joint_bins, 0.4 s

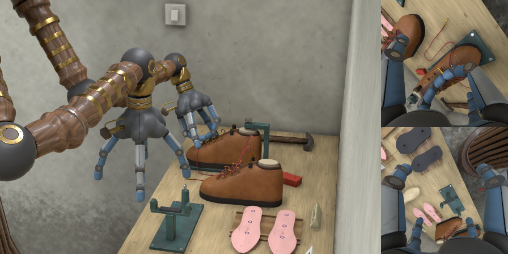R joints 73 61 -103 133 61 -101 -29, 468 -260 1074, 0 0 -100, 0 100 0, 195, tips 0 -110 179, 109 0 179, 0 109 179, -109 0 179. L joints -44 34 94 98 -2 -98 -65, 661 312 904, 37 -37 -85, -87 18 -46, 0, tips 0 8 163, 116 0 177, 1 -8 163, -115 0 177. Torso joints 546. Base. Camera 549 -1652 1790, 3 92 -39, 100 -3 -1

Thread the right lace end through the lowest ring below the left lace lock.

128 128 128 128 128 128 128 255 128 128 128 128 128 128 128 128 128 128 128 128 148 128 115 113 134 110 115 0 128 128 128 128 128 128 128 128 128 128 128 128 128 128 128 128
